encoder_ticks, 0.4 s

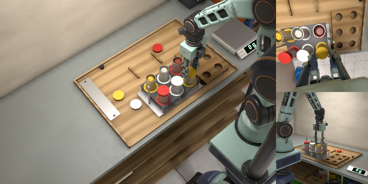R joints 22 13 20 127 -7 42 -3, 393 -22 142, 0 -1 -100, 12 -99 0, 49. Torso joints 403. Base. Camera -191 656 1286, 46 -32 -83, -62 -78 -5
2293,2193,2275,3491,1969,2522,2008,49,403,0,0,2048

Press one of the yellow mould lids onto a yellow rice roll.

2295,2195,2276,3488,1973,2526,2003,60,403,0,0,2048
